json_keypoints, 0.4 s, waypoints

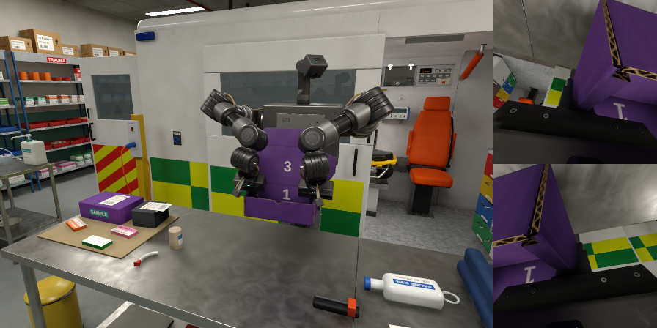R 470 -115 176, -53 0 -85, 0 -100 0, 10. L 470 115 175, -52 1 -86, 0 -100 -1, 9. Base. Camera 1449 182 586, -92 -31 -26, -32 95 -1
{"right": {"points": [533.1, -114.7, 278.1, 470.1, -100.3, 175.9, 470.0, -129.8, 176.0]}, "left": {"points": [532.2, 114.2, 277.3, 470.0, 100.2, 174.6, 470.0, 129.6, 174.8]}, "base": [0.0, 0.0, 0.000]}

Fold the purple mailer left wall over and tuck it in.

{"right": {"points": [532.9, -112.6, 279.6, 470.4, -98.5, 177.1, 470.4, -127.0, 177.2]}, "left": {"points": [531.3, 114.6, 277.1, 468.9, 101.7, 174.5, 469.0, 129.7, 174.8]}, "base": [0.0, 0.0, 0.156]}
